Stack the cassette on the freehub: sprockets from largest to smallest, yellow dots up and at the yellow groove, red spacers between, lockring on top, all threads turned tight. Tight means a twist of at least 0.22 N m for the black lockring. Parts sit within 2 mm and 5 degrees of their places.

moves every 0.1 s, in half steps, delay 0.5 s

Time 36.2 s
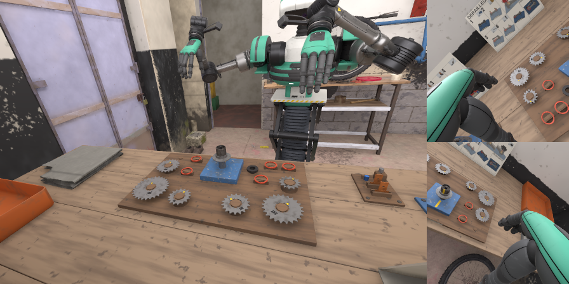C525 R478522472500600500454500411096t515488623i521606624m504606625r487607622l472604602e492530556 L562529390500600500546500589096t515512623i521394624m504394625r487393622l472396602e649519424

hold
R500498500 L500496500
R502496501e497506493 Le497504498
Re494512487 Le494512494
Re491520480 L502500501e491520492
Re490524475 Le489520491
Re489524472 Le488520490
R499498502e489524472 L500498500e488520490
R499498502e490522475 L499498502e489518491
R500500500e494518480 L500500500e491514492
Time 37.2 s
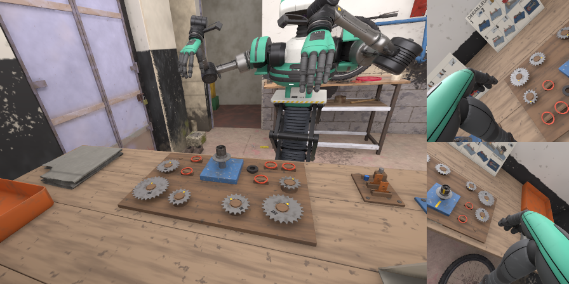C525 R479522472500600500455500411096t515488623i521606624m504606625r487607622l472604602e491532553 L562529391500600500546500589096t515512623i521394624m504394625r487393622l472396602e648521423

Re496512488 Le495510497
hold
hold
hold
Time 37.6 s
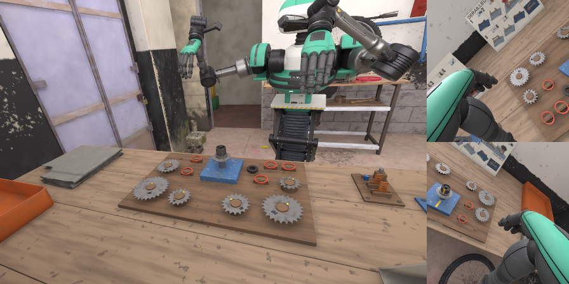C525 R478522472500600500454500411096t515488623i521606624m504606625r487607622l472604602e489537548 L562529390500600500546500589096t515512623i521394624m504394625r487393622l472396602e645525421

hold
L500502500
hold
R502500501 B504496502
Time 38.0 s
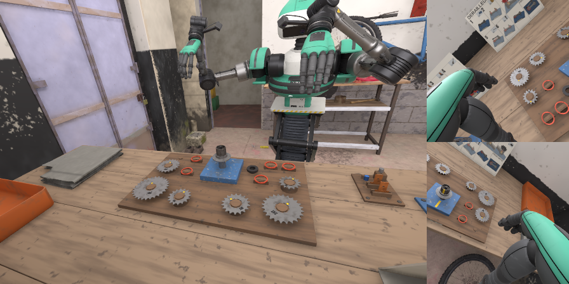C525 R478521472500600500455500411096t515488623i521606624m504606625r487607622l472604602e488538546 L562529390500600500546500589096t515512623i521394624m504394625r487393622l472396602e645526420

B511491506
B518485510
B525481513
B530476516
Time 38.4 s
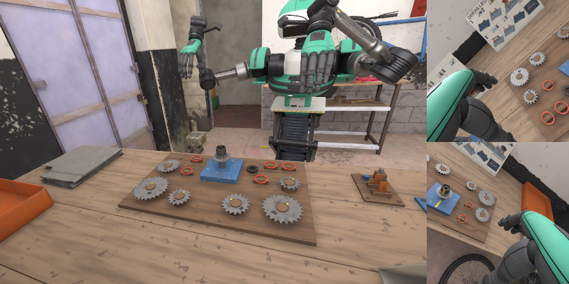C525 R478522472500600500455500411096t515488623i521606624m504606625r487607622l472604602e488538546 L562529390500600500546500589096t515512623i521394624m504394625r487393622l472396602e645527420

B534473519
B537471520
B539470521
B539469521
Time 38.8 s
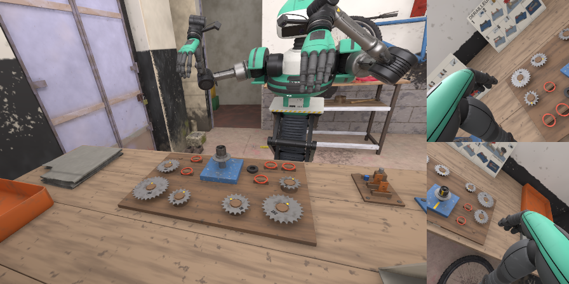C525 R474521467500600500456500410096t515488623i521606624m504606625r487607622l472604602e480538540 L560528387500600500544500590096t515512623i521394624m504394625r487393622l472396602e640527418

B538469521
B536471520
B533474518
B528478515
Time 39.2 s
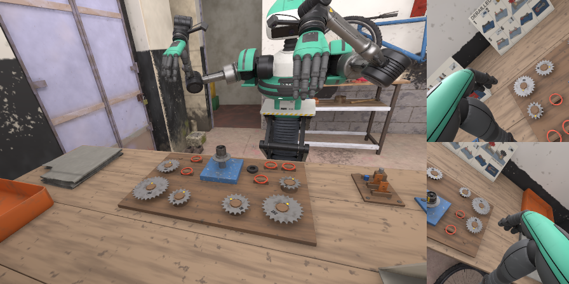C525 R461522452500600500461500408096t515488623i521606624m504606625r487607622l472604602e463538525 L551529377500600500539500592096t515512623i521394624m504394625r487393622l472396602e629527411

B522483512
B515488509
B509493505
hold
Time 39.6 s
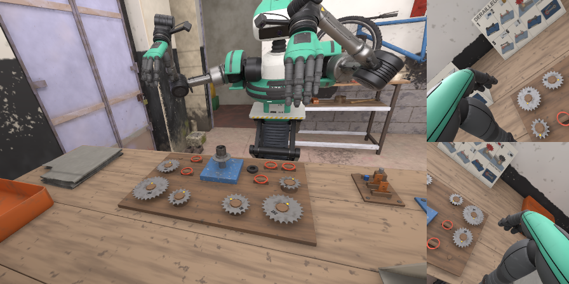C525 R448522434500600501466500406096t515488623i521606624m504606625r487607622l472604602e446538508 L541529365501600500534500594096t515512623i521394624m504394625r487393622l472396602e618527404

hold
L503498502
hold
hold
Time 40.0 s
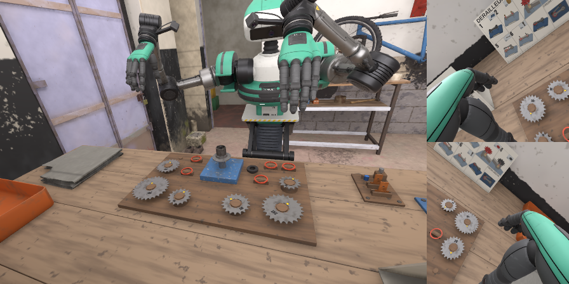C525 R441522424500600501470501405096t515488623i521606624m504606625r487607622l472604602e439538500 L537529358501600500531499595096t515512623i521394624m504394625r487393622l472396602e614527400

hold
hold
hold
hold
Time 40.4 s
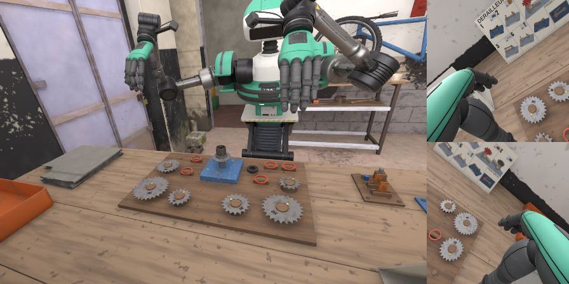C525 R442522425500600500470500405096t515488623i521606624m504606625r487607622l472604602e439538500 L538529358500600500531500595096t515512623i521394624m504394625r487393622l472396602e614527400

Ri499500500m500493500r500499500
Ri497500500m500467494r500480501l501492504
Ri495500500m501445473r501448487l503463506
Ri495500500m502450457r502438457l507439486
Rm502473461r502459447l506447460
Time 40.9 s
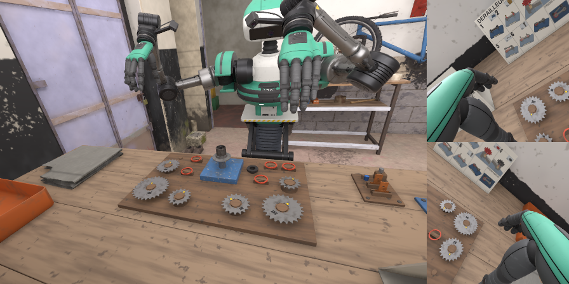C525 R441522424500600500470500405096t515488623i521606624m504606625r487607622l472604602e439538500 L537529358500600500531500595096t515512623i521394624m504394625r487393622l472396602e614527400

Rl504474456
Rm501497492r501499488
Rm500499495r500500498
Rm500500496r500500498l501500498
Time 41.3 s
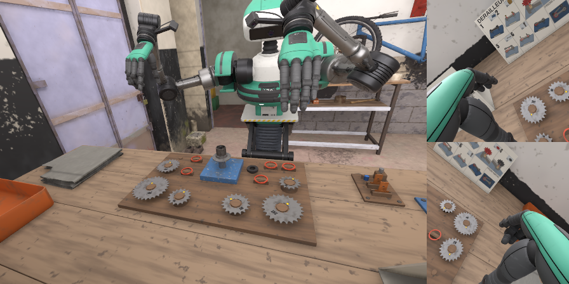C525 R441522424500600500470500405075t515488623i516605624m505552599r488553606l475564607e439538500 L537529358500600500531500595096t515512623i521394624m504394625r487393622l472396602e614527400

Rl501500498
Rr500500498 Lt517491502i501493497m500497500
Rr500500498l500500498 Lt548461497i502480490m500484497r499493498l499498499
Lt559431479i504471482m500471491r498479491l496494496
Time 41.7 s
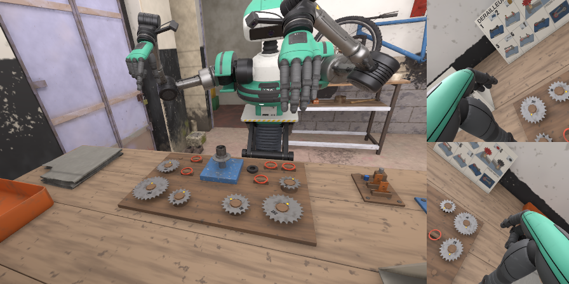C525 R441522424500600500470500405071t515488623i515605624m506543577r490540570l478538563e439538500 L537529358500600500531500595096t515512623i521394624m504394625r487393622l472396602e614527400

Lt537413459i505469476m500463482r497474486l492488490
Rl500501499 Lt498422456i504481482m500471481r496473481l491486488
Lt481452471m500486489l492487487
Lt483479488i500499499m501494494r499494495l496495494
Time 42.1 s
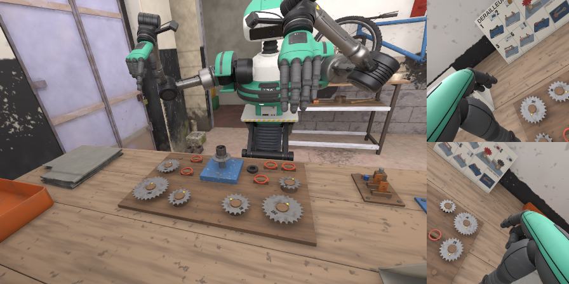C525 R441522424500600500470500405072t515488623i515605624m506543574r490540567l479538561e439538500 L537529358500600500531500595096t537501625i522388621m504388625r487391621l472395602e614527400

Lt490495499i500504505m501506506r500502502l498498497
Lt493506509i501511511m500547522r501530518l500508506
Lt488513515i502522517m500597504r505580511l506543515
Lt481519515i502524516m501598455r507598470l514575492
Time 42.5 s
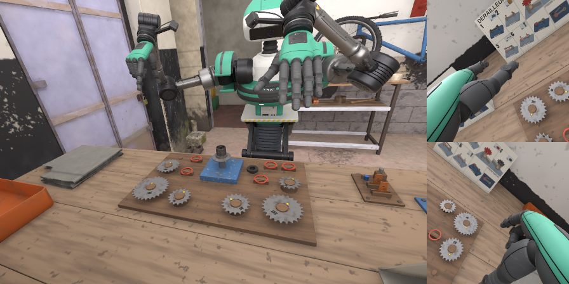C525 R441522424500600500470500405072t515488623i515605624m506543574r490540566l479539560e439538500 L537529358500600500531500595036t567405579i527358599m504350605r483359602l462381591e614527400

Lt480514508i502515509m502558442r505568443l516569458
Lt486509503i500510505m501515460l516532450
Lt493503499i500506503m500501489l505504470
Lt498503502m500500494r500500495l499500490
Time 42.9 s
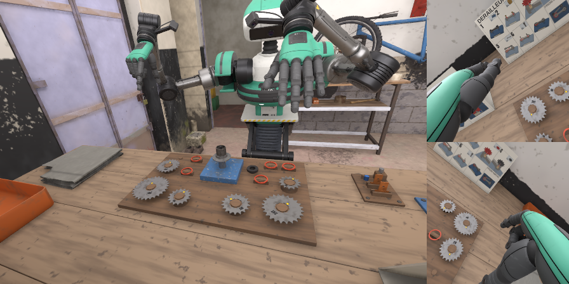C525 R441522424500600500470500405072t515488623i515605624m506543574r490540566l479539560e439538500 L537529358500600500531500595005t554406586i528370610m504402626r485396620l463395601e614527400

Lr500499495l500500497
Lt500502501m500499497r500499495
Lr500500498
R500502496501498498500 Lr500500499
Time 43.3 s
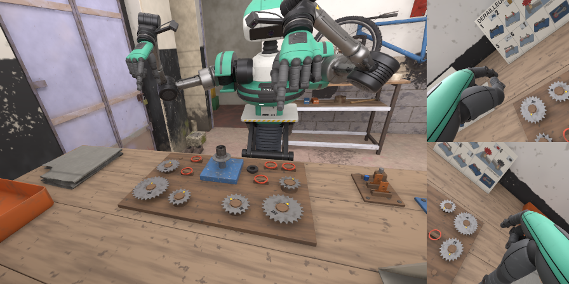C525 R441522424500600500470500405072t515488623i515605624m506543574r490540566l479539560e439538500 L537529358500600500531500595000t533420594i529388620m506461568r490464564l478463557e614527400

R498510480502492497500e501500491
R498524458502482494500e501500487 Lr500499499
R497538438504474490500e503500481
R494552420503468488500e505500470
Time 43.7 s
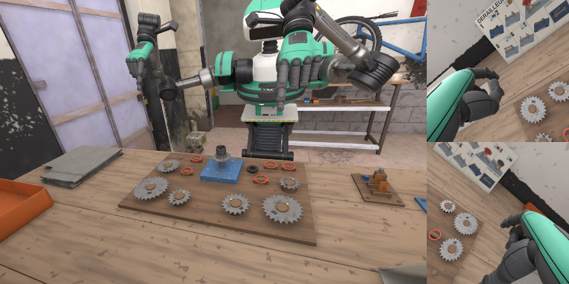C525 R441522424500600500470500405072t515488623i515605624m506543574r490540566l479539560e439538500 L537529358500600500531500595000t533422595i529390621m506460564r490463559l478463554e614527400

R493564408500464488500e506498464
R492578398498464489500e508498462
R487586394496466491500e510494459
R477594398494470494500e512492455
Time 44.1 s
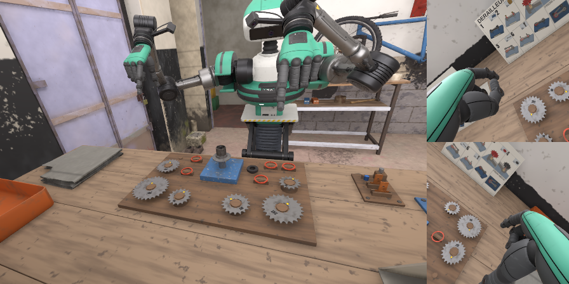C525 R441526417504600503480503402072t515488623i515605624m506543574r490540566l479539560e439538497 L537529358500600500531500595000t533422594i529390621m506460564r490462559l478463554e614527400

R469594407491476499500e512492458
R460592418490484505500e512490463
R453584432489490510500e512488467
R448572448490494512500e511488471
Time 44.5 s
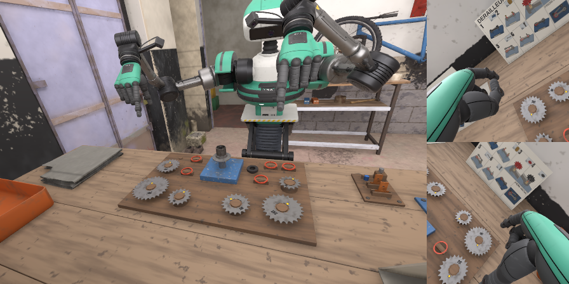C525 R440541397511599505505505400072t515488623i515605624m506543574r490540566l479539560e441538488 L537529358500600500531500595000t533422594i529390621m506460564r490462559l478463554e614527400

R448554462490496515500e510490478
R454540475491498513500e505490482
R467526484495500511500
R481512493
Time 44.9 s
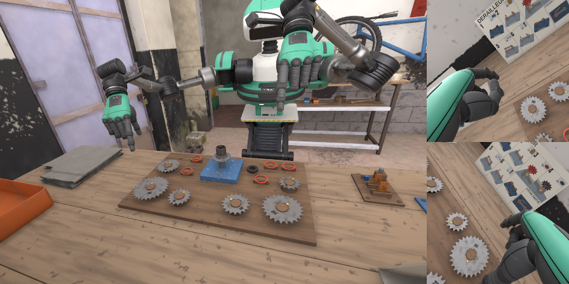C525 R432560380509600502519500402072t515488623i515605624m506543574r490540566l479539560e444535479 L537529358500600500531500595000t533422594i529390621m506460564r490462559l478463554e614527400

R495502497498500503500
R500498500
hold
hold
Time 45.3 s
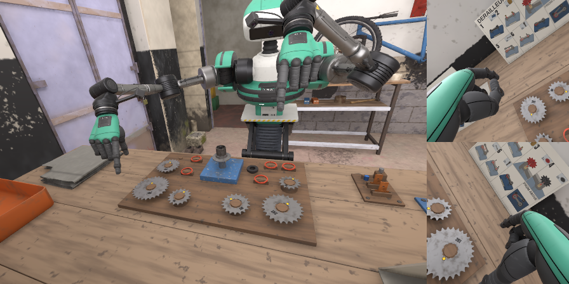C525 R422569374500600498521498402072t515488623i515605624m506543574r490540566l479539560e445533475 L537529358500600500531500595000t533422594i529390621m506460564r490462559l478463554e614527400

hold
hold
Rt500503501i500492502 L492506505500502500500
R501504503t500508502i500486502 L483514508500506500500
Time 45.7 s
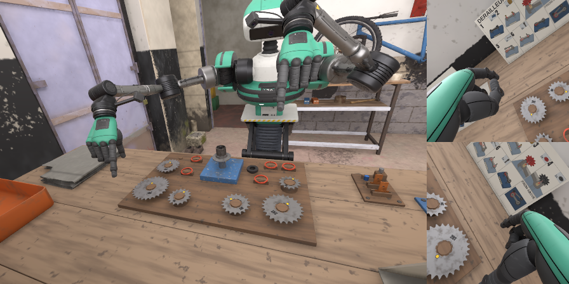C525 R422569374499600497521497402072t515488623i515605624m506543574r490540566l479539560e445533475 L537529358500600500531500595000t533422594i529390621m506460564r490462559l478463554e614527400

R501508503t500511501i500484501 L470526514500510500500
R499510502t500512501i500488500 L457538520499516502500
R499512502t500510500i500489500 L441552526499520502500
R499516502t500510500i500488500 L430562531499524502500
R501518503t500510500i500488500 L425566535499526502500
R501520503t500509500i500494500 L424568534499526502500
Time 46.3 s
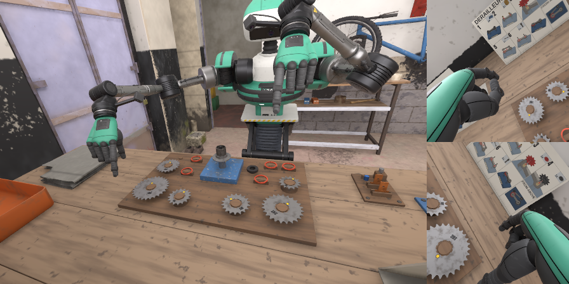C525 R422570374499600497521497402057t515495625i515592626m506543574r490540566l479539560e445534476 L534532359500600500534500594000t533422594i529390621m506460564r490462559l478463554e612528400

R501524503t500509500i500495500 L423570536499526502500
R501528503t500509500 L424570534499526502500
R498530503t500505500i500499500 L424570534499526502500e465524511
R498530503t500506499i501490498m500500499r500500499l500500499 L424570534499526502500
